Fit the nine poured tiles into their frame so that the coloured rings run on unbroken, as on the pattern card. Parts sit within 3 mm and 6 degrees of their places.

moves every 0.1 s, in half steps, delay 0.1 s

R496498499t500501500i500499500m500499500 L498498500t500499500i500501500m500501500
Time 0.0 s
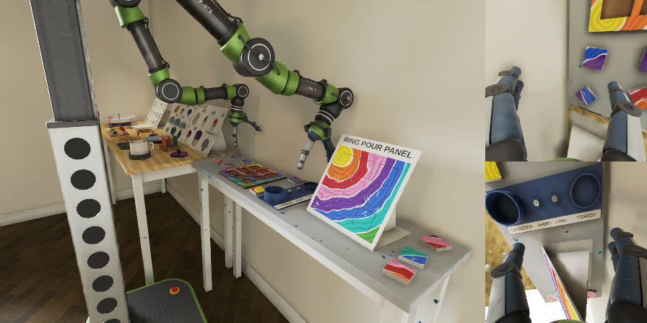C517 R563570474500600500589500545126t500425646i512574647m488574647e503484453 L504570587543588522422548461126t500575645i512426647m488426647e416511543

R491506494500498498500t500509500i500491500m500491500 L492500501t500491500i500509500m500509500
R484518487501498496500t500512500i500488500m500488500 L481502503500502502500t500488500i500512500m500512500
R470538474501496492500t500511500i500489500m500489500 L460508507501506504500t500489500i500511500m500511500
R456552464502492488500t500510499i500490499m500490499 L437512511503510509500t500489500i500511500m500511500
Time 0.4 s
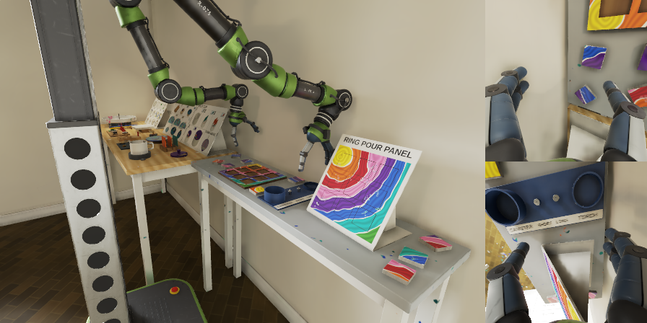C517 R562573472502600500589498546109t500436646i512562647m488562647e499489452 L501570587542588521421547462110t500564646i512437647m488437647e414511542

R438562450503490484500t500511500i500489500m500489500 L414516517504514511500t500489500i500511500m500511500
R425564440501488482500t500511500i500489500m500489500 L394520522504516513500t500489500i500511500m500511500
R417556432501490482500t500512500i500488500m500488500 L384522524503516515500t500489500i500511500m500511500
R412546425501490484500t500511500i500489500m500489500 L378522525503518515500t500489500i500511500m500511500
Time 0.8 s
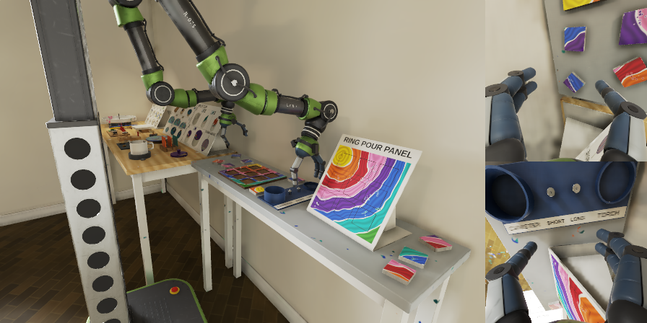C517 R550585462511599502585489552084t500449646i512550647m488550647e479505444 L484574591537591519414542470085t500552646i512450647m488450647e405514539

R415532418501492484500t500511500i500490500m500490500 L378520525503518515500t500489500i500511500m500511500
R419522410499494486500t500509500 L378518525503518517500t500496500i500503500m500503500
R428510402498496489500t500503500i500497500m500497500 L378512523501518516500t500484498i500512499m500512499
R438502395497496493500t500508499i500493499m500493499 L378508523501518518500t500497500i500503500m500503500
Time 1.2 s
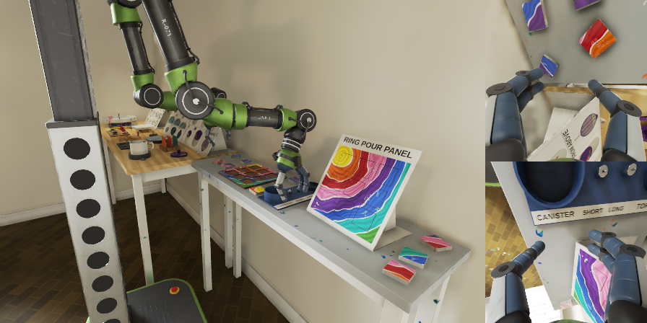C517 R536589447520598503581482555064t500460646i512541647m488541647e457514434 L462577595531594516408534481065t500541646i512459647m488459647e395516535

R448494391494498497500t500500499i500499500m500499500 L376502520499518518500t500485498i500512499m500512499
R455488388t500499500 L376498520498518520500t500505500i500498500m500498500
R462482385494502499500 L377492518496516520500t500505500i500497500m500497500
R466476384494502501500 L377488518496516522500
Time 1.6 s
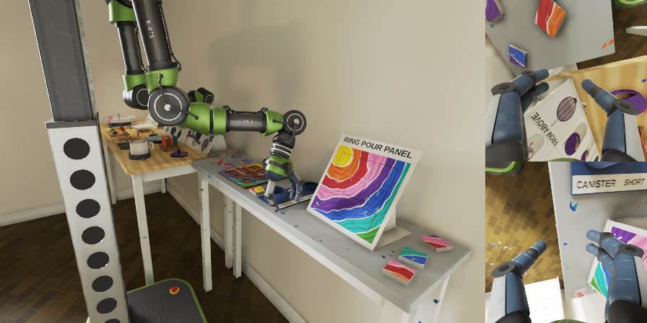C517 R528588430521598501581482556061t500460645i512539647m488539647e447516431 L443577599523596512404525490052t500534645i512465646m488465646e389516531

R470472385493504503500 L377482516494516521500
R472468385493504505500 L377478515492516523500
R472466385493504505500 L384474514492514523500
R474464386491504504500 L392472511490512523500
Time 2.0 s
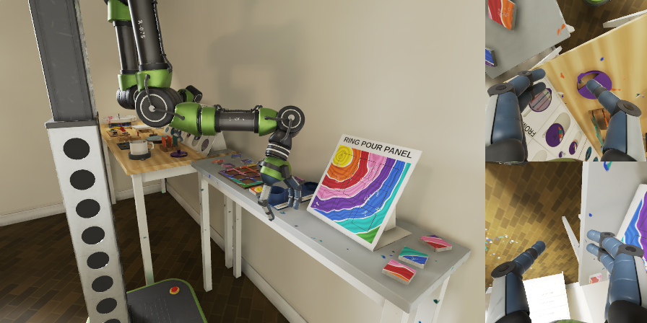C517 R522582407519598498582485555063t500459646i512539647m488539647e441516428 L419574602511599505401511500062t500540645i512461647m488461647e385516525

R477466390491504504500 L411474510491510519500
R480466399493504505500 L432478508493508515500
R483470416493504505500 L456484506496506511500
R488476433 L477492502
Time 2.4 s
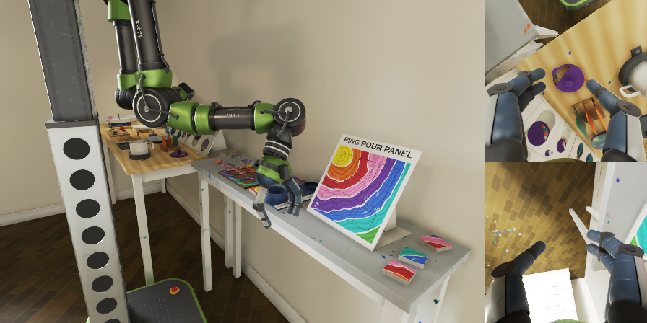C517 R518577391517598494583489554063t500459646i512539647m488539647e441516428 L406570603502600500400502505062t500540645i512461647m488461647e385516525

R492486456495504503500
R496492479498502502500
hold
R496498499
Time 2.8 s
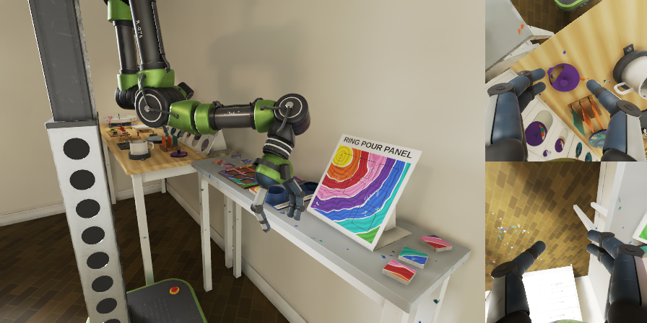C517 R517575383515599492584491553063t500459646i512539647m488539647e442516427 L404570603500600500400500506062t500540645i512461647m488461647e385516525

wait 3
L498498500
L496498499
hold
hold
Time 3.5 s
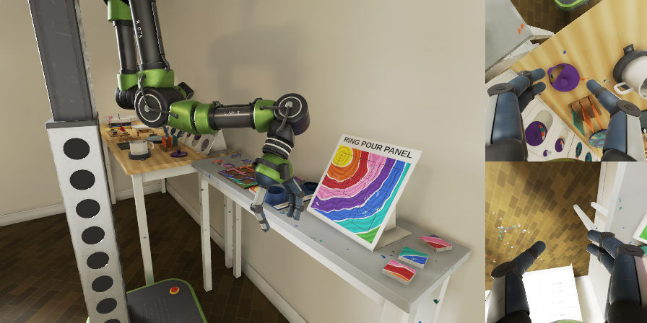C517 R517575383515598492584492553063t500459646i512539647m488539647e442516427 L404570603500600500400500506062t500540645i512461647m488461647e385516525

hold
B500499500
B503492502
B507481506
B511468511
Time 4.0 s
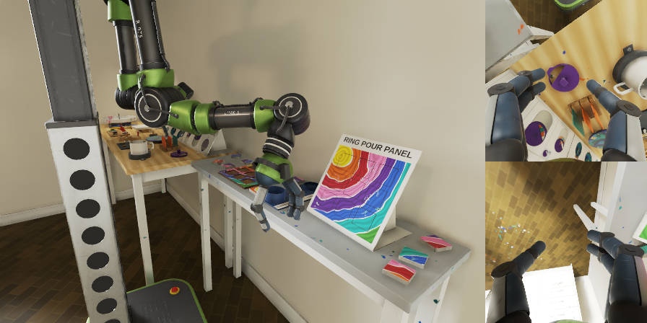C517 R517574383515598491584491553063t500459646i512539647m488539647e443516426 L404570603500600500400500506062t500540645i512461647m488461647e386516524

B515457514
B519448517
B521443518
B521442519
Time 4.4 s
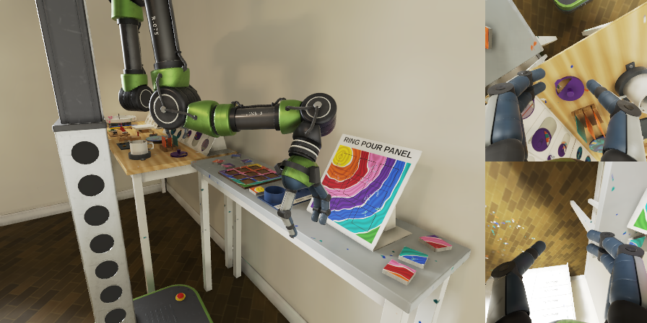C517 R534574376516598492582491556063t500459646i512539647m488539647e458516416 L412570591500600500400500502062t500540645i512461647m488461647e396516511

B520444519
B518449517
B515456514
B512467511
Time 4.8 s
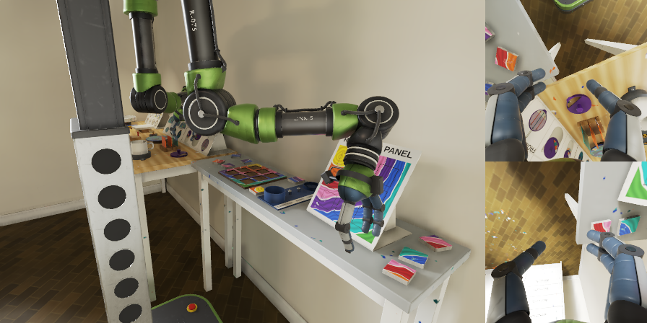C517 R560575365516599493579492561063t500459646i512539647m488539647e483516400 L426569572500600500400500496062t500540645i512461647m488461647e416516491

B508479507
hold
R493494504
hold
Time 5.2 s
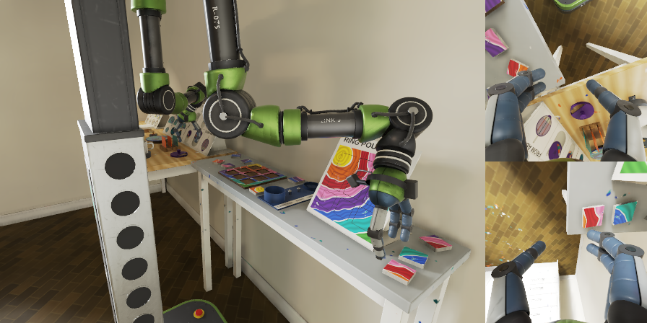C517 R568575362516599494578492562063t500459646i512539647m488539647e488516397 L430569567499600500400499494062t500540645i512461647m488461647e420516487

hold
hold
hold
hold
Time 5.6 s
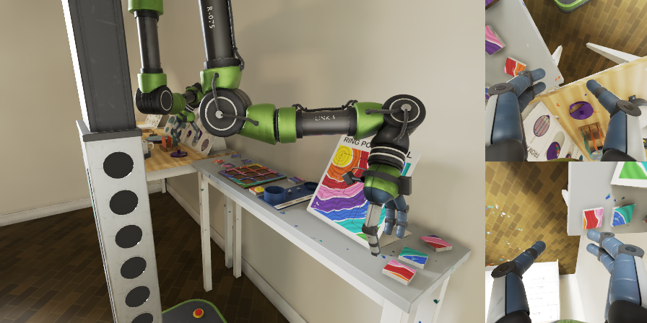C517 R566574363516598493578491562063t500459646i512539647m488539647e488516397 L429570568500600500400500494062t500540645i512461647m488461647e419516487

hold
hold
hold
L506506500500506500500
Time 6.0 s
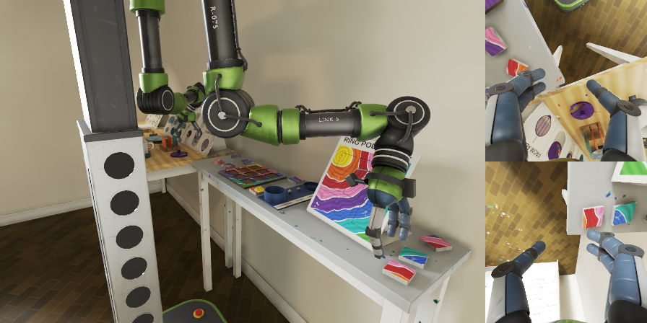C517 R568575362516599494578492562063t500459646i512539647m488539647e488516397 L430569568500600500400500494062t500540645i512461647m488461647e420516487

L522510496500514500500
L544518494500526500500
L559524493500536500500
L573534493499546498500
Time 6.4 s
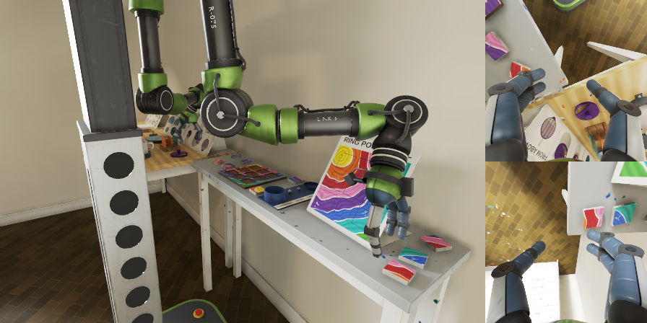C517 R567574363516598493578491562063t500459646i512539647m488539647e488516397 L433571568500600500400500502062t500540645i512461647m488461647e419516487

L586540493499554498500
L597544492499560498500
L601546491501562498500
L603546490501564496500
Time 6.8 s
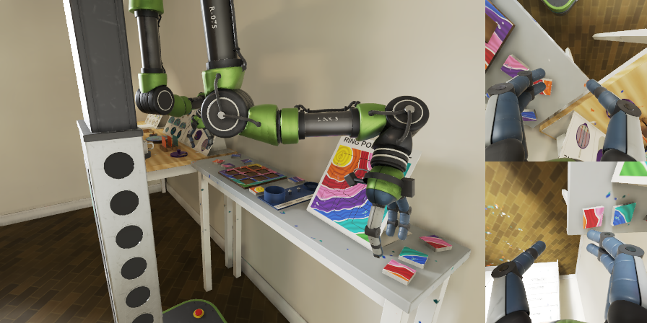C517 R567575363516598493578492562063t500459646i512539647m488539647e488516397 L450579566499600499407500537062t500540645i512461647m488461647e419516489

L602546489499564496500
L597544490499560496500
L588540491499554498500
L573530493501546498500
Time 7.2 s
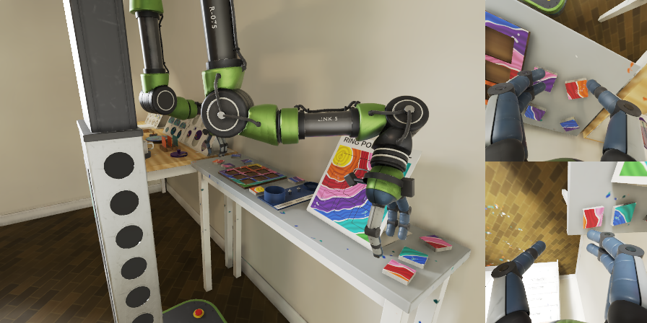C517 R567575362516598493578492562063t500459646i512539647m488539647e488516397 L468587564500600499428501569062t500540645i512461647m488461647e422516492

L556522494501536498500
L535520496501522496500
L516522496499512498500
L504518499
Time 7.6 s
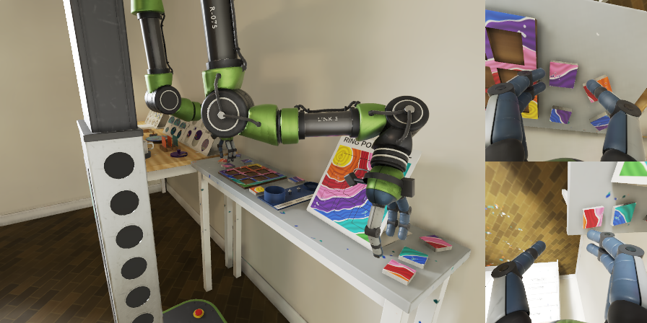C517 R567575363516598493578492562063t500459646i512539647m488539647e488516397 L478592563500600499443501582062t500540645i512461647m488461647e425516494

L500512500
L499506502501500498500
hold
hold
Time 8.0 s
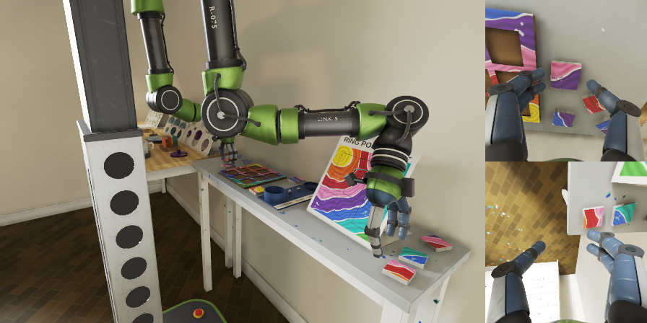C517 R567575363516598493578492562063t500459646i512539647m488539647e488516397 L478594563501600498444502583062t500540645i512461647m488461647e425516495

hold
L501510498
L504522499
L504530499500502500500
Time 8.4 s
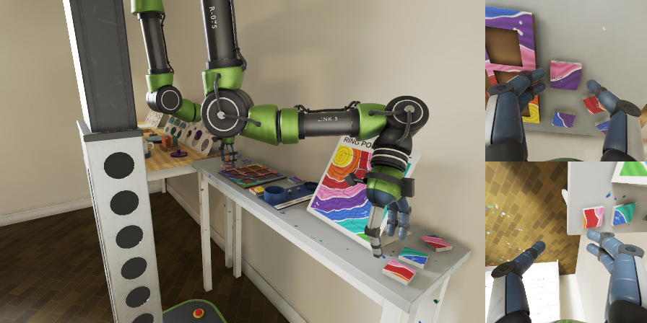C517 R567575362516598493578491562063t500459646i512539647m488539647e488516397 L479596563501600498444502583062t500540645i512461647m488461647e426516495

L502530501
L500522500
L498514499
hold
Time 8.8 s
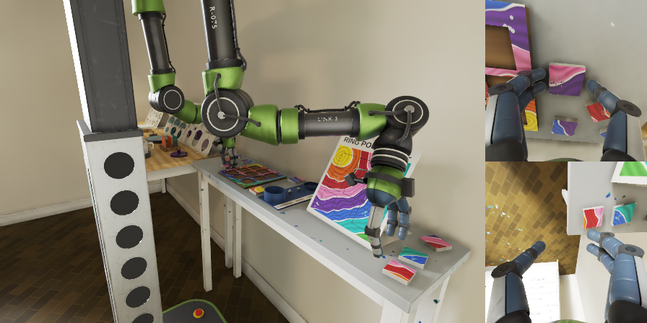C517 R567575363516598493578492562063t500459646i512539647m488539647e488516397 L479600563501600498445502583062t500540645i512461647m488461647e427516496

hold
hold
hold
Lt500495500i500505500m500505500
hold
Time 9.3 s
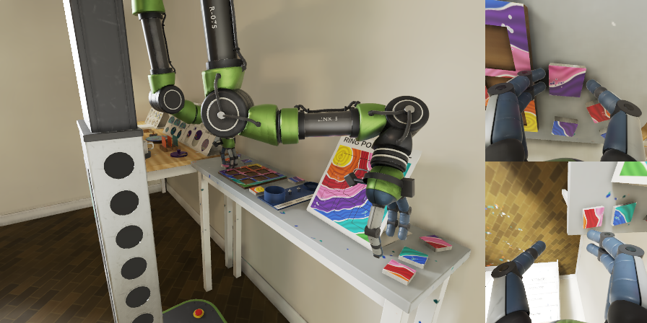C517 R567575362516598493578492562063t500459646i512539647m488539647e488516397 L479600563501600499445502583062t500540645i512461647m488461647e427516496

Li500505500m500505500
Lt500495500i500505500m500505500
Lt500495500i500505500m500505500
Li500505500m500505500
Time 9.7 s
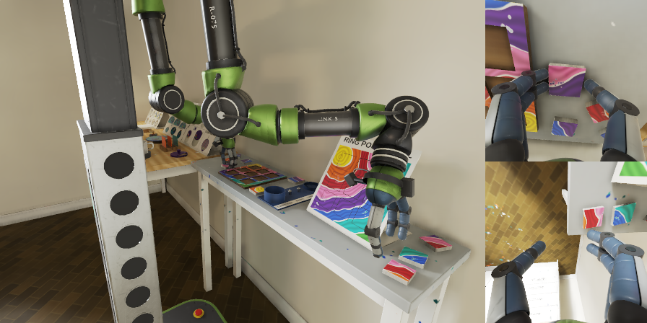C517 R567575363516598493578491562063t500459646i512539647m488539647e488516397 L479600564501600499445501583053t500536645i512466647m488466647e427516496

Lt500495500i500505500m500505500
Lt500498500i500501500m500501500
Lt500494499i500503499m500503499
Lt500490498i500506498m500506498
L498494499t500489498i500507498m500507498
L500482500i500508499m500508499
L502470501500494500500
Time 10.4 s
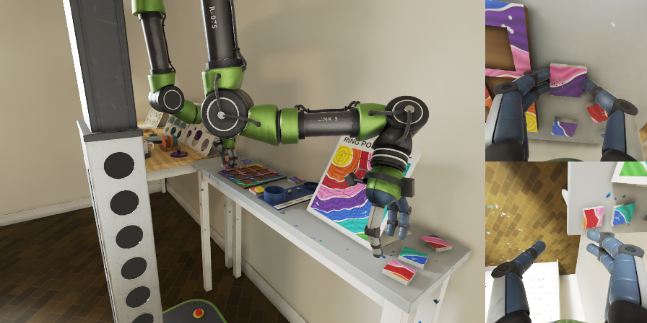C517 R567575363516598493578492562063t500459646i512539647m488539647e488516397 L479600563501600499445502583047t500534645i512469646m488469646e427516496

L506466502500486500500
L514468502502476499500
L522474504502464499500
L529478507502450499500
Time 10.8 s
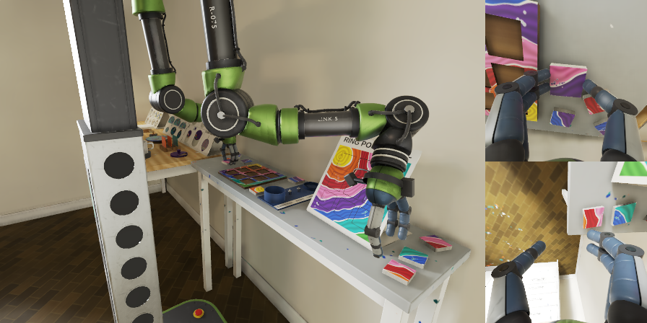C517 R567575362516598493578491562063t500459646i512539647m488539647e488516397 L481595564501600499437501578047t500534645i512469647m488469647e427516496

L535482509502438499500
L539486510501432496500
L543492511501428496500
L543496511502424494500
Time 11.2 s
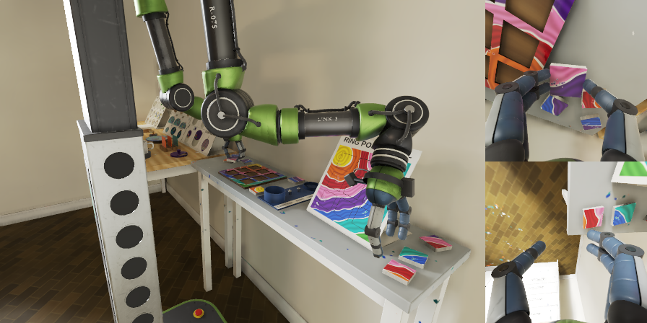C517 R567575363516598493578492562063t500459646i512539647m488539647e488516397 L489592566503600502410502544047t500534645i512469647m488469647e437514504

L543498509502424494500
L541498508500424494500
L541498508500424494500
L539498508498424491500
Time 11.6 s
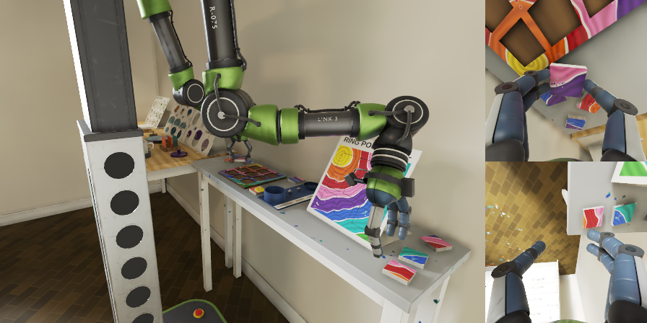C517 R567575363516598493578492562063t500459646i512539647m488539647e488516397 L497592567505600505400505499047t500534645i512469647m488469647e447510512

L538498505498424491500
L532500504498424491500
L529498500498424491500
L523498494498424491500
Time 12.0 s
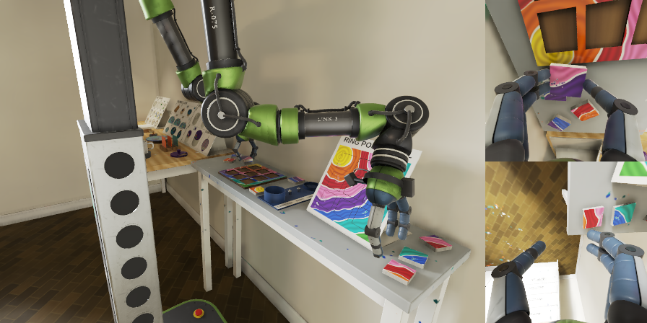C517 R567575363516598493578492562063t500459646i512539647m488539647e488516397 L503592568507599507409509459047t500534645i512469647m488469647e452507517

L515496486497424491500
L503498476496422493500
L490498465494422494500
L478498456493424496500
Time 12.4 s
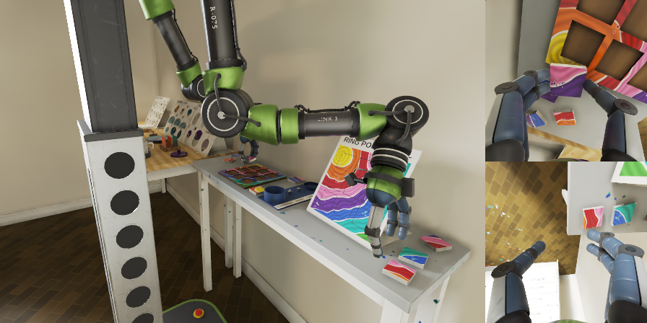C517 R567575363516598493578492562063t500459646i512539647m488539647e488516397 L505592565508599509439512422047t500534645i512469647m488469647e452507519

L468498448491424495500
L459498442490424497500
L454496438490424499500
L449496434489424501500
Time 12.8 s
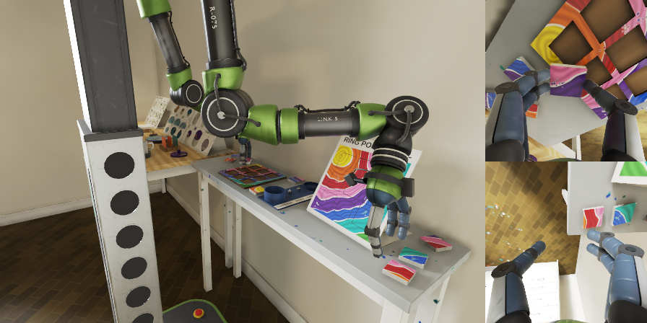C517 R567575363516598493578492562063t500459646i512539647m488539647e488516397 L499592555505600507487508401047t500534645i512469647m488469647e439513509

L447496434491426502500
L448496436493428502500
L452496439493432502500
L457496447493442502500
